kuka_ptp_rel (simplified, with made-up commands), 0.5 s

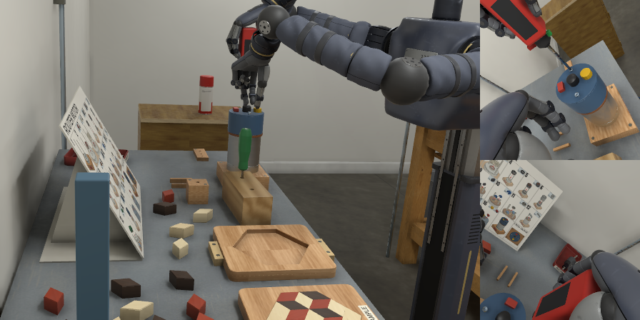R joints 105 51 -77 116 72 -99 73, 513 -211 355, 0 0 -100, 97 -23 0, 36, tips 13 21 124, 20 71 125, 5 72 125, -13 72 122, -28 67 109. L joints 84 14 -69 73 98 -76 -32, 558 -56 258, 0 0 -100, -1 100 0, 29, tips 15 -25 125, 24 -69 126, 6 -69 126, -10 -40 66, -21 -39 60. Torso joints 747. Base. Camera 1147 1190 509, -40 -87 -28, -92 39 7

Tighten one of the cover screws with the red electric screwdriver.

R: PTP_REL {A1 0.59, A2 -0.09, A3 0.63, A4 -0.17, A5 0.17, A6 -0.07, A7 -0.39}
R: GRIP(19.7)
R: SET_thumb({thumb_x 2.9, thumb_y -0.2, thumb_z 1.0})
R: SET_index({index_x -0.3, index_y 1.7, index_z 0.7})
R: SET_middle({middle_x -1.1, middle_y -0.1, middle_z 0.5})
R: SET_ring({ring_x 1.7, ring_y -0.1, ring_z 0.1})
L: PTP_REL {A1 -0.01, A2 0.19, A3 0.03, A4 0.36, A5 -0.01, A6 0.03, A7 0.16}
L: GRIP(29.3)
